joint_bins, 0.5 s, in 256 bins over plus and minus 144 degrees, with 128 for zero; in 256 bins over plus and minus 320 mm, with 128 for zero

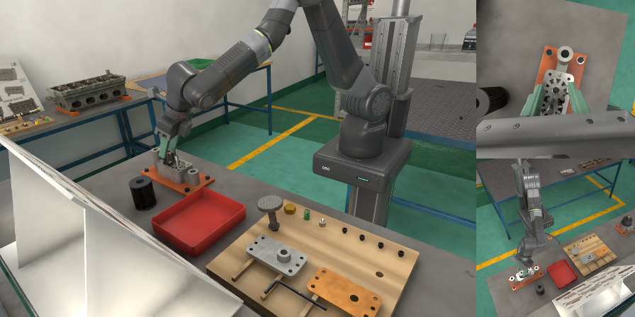R joints 23 44 74 -26 48 64, 595 -364 90, 13 -40 -91, -95 -31 0, 40. Torso joints 441. Base. Camera 1056 329 465, -65 -60 -46, -65 76 -7

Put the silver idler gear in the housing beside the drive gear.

128 129 128 127 127 129 72 128 128 128 128
